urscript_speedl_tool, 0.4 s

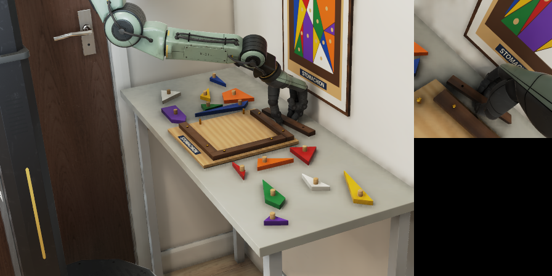R 179 814 1822, 0 100 0, 84 0 54, 28, tips 20 32 148, 31 80 150, 8 78 150, -13 48 79. Base. Camera 834, -3 43 90, 100 6 0

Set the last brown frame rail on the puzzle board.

speedl(in_tool([0.000, -0.001, 0.001, 0.00, 0.00, 0.00]), a=5)
rq_move(216)
set_thumb([0.000, 0.009, 0.000])
set_index([0.000, -0.014, 0.000])
set_middle([0.000, -0.015, 0.000])
set_ring([0.000, 0.000, 0.000])
set_base([0.000, 0.000, 0.000])
